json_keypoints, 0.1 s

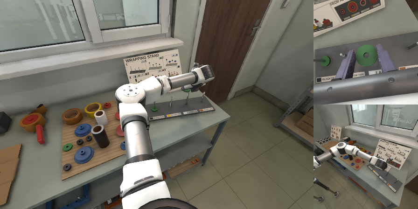R 951 -25 174, 57 28 -77, 44 -90 1, 43. Base. Camera 252 17 658, 72 15 -67, 20 -98 0
{"arm": {"points": [882.4, -57.8, 266.3, 937.4, 3.8, 173.7, 965.3, -52.8, 174.1]}, "base": [0.0, 0.0, 0.000]}

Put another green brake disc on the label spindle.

{"arm": {"points": [905.3, -74.3, 262.8, 965.3, -18.5, 170.3, 988.3, -72.3, 171.3]}}
